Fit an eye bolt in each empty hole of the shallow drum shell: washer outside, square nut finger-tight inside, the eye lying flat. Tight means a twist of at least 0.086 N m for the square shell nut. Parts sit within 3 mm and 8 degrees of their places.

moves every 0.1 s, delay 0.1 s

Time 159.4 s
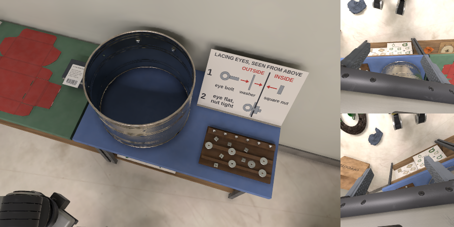C566 R484677216500600500416500554110e515657160 L434671254500600500416500554110e370651251

hold
R500499500 L500499500
R500495500e500495500 L500495500e500495500
R500490500e500489500 L500490500e500489500
R500485500e500484500 L500485500e500484500
R500481500e500481500 L500481500e500481500
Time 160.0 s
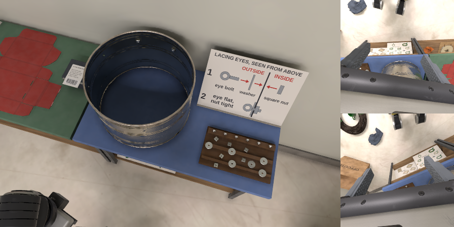C566 R484674216500600500416500554110e515654160 L434668254500600500416500554110e371648251

R500477500e499479501 L500477500e501479500
R500474500e498478502 L500474500e502478497
R500475500e498478500 L500476500e502478496
R500479500e499479500 L500479500e500479498
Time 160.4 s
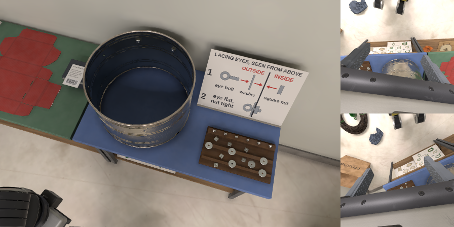C566 R484663216500600500416500554110e514643161 L434657254500600500416500554110e371637250

R500482500e502481500 L500481500e500481503
R500481500e502481500 L500481500e500481503
R500480500e500480500 L500480500e500480499
R500480500e500480500 L500480500e500480500
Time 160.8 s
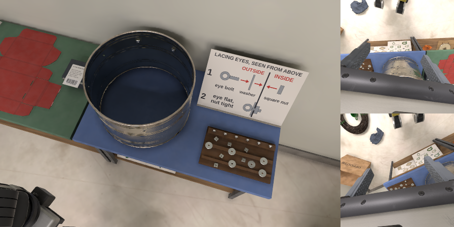C566 R484655216500600500416500554110e514636161 L434649254500600500416500554110e371630251

R500480500e500480500 L500480500e500480500
R500481500e501480500 L500481501e500480501
R500480500e500480500 L500480500e500480500
R500479500e499479500 L500479500e500479498
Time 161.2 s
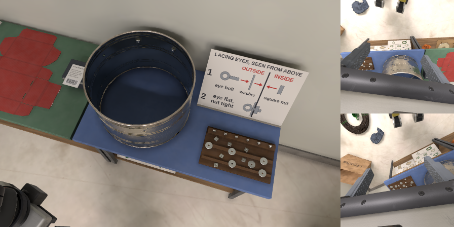C566 R484646216500600500416500554110e514627161 L434640254500600500416500554110e371621251

R500479500e499479499 L500479500e500479498
R500480500e500480500 L500480500e500480500
R500481500e501480500 L500480500e500480501
R500480500e501480500 L500480500e500480501
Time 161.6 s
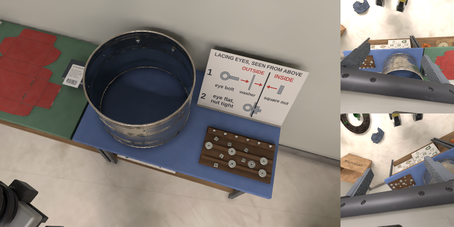C566 R484637216500600500416500554110e514618161 L434631254500600500416500554110e371612250

R500480500e501480500 L500480500e500480501
R500480500e500480500 L500480500e500480501
R500480500e500480500 L500480500e500480501
R500481500e501480500 L500482500e499480502
